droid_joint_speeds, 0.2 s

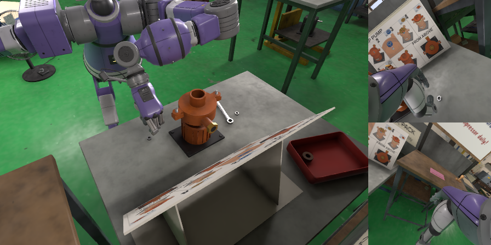R joints 29 83 48 112 87 -96 17, 420 -434 217, 0 0 -100, 100 0 0, 96, tips 15 -12 123, 21 106 124, 4 106 125, -13 107 122. L joints 138 27 -102 124 61 -92 111, 480 30 48, 0 0 -100, -98 -21 0, 12, tips 17 -27 106, 18 -66 107, 6 -43 74, -10 -40 66. Torso joints 290. Base. Camera 959 -34 550, -66 24 -71, 36 93 -2

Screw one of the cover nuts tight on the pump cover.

[0.00, 0.00, 0.00, 0.00, 0.00, 0.00, 0.00, 0.00, 0.000, 0.000, 0.000, 0.000, 0.000, 0.000, 0.000, 0.000, 0.000, 0.000, 0.000, 0.000, -0.05, -0.01, -0.03, 0.00, -0.07, 0.01, 0.04, 0.87, 0.000, 0.000, 0.000, 0.000, 0.000, 0.000, 0.000, 0.000, 0.000, 0.000, 0.000, 0.000, 0.000, 0.000, 0.000, 0.00]
